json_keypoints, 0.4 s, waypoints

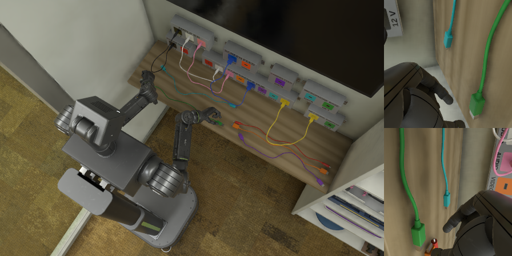R 493 -166 903, 11 -75 -65, 99 14 0, 14, tips 12 21 104, 13 58 106, 5 36 63, -8 34 56, -18 33 50. L 492 285 902, -2 76 -65, -100 -2 1, 14, tips 13 -21 104, 13 -58 105, 5 -37 62, -8 -34 55, -18 -33 50. Base. Camera -30 -483 2504, 25 24 -94, 53 -84 -7
{"right": {"points": [480.1, -76.0, 981.8, 476.4, -168.3, 903.4, 509.6, -163.4, 903.3], "thumb": [12.4, 20.8, 104.5], "index": [12.7, 57.8, 105.5], "middle": [5.2, 36.3, 62.7], "ring": [-8.2, 33.5, 55.7], "little": [-18.0, 33.0, 50.1]}, "left": {"points": [494.3, 193.7, 980.0, 475.1, 284.5, 902.1, 509.3, 285.0, 901.8], "thumb": [12.7, -20.6, 104.3], "index": [12.8, -57.9, 105.4], "middle": [4.8, -36.8, 62.4], "ring": [-8.4, -33.7, 55.3], "little": [-17.5, -32.9, 49.9]}, "base": [0.0, 0.0, 0.000]}

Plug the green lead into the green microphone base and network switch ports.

{"right": {"points": [481.5, -76.0, 953.0, 476.5, -168.2, 874.6, 509.5, -164.1, 874.7], "thumb": [12.1, 21.2, 104.5], "index": [12.6, 57.8, 105.5], "middle": [5.1, 36.3, 62.8], "ring": [-8.2, 33.5, 55.6], "little": [-17.3, 33.0, 49.9]}, "left": {"points": [491.7, 191.8, 951.7, 474.0, 283.5, 874.4, 508.1, 283.7, 874.4], "thumb": [12.8, -20.5, 104.2], "index": [12.6, -57.8, 104.7], "middle": [4.7, -36.7, 62.4], "ring": [-8.4, -33.7, 55.4], "little": [-17.9, -32.9, 49.3]}, "base": [0.0, -0.1, 0.000]}
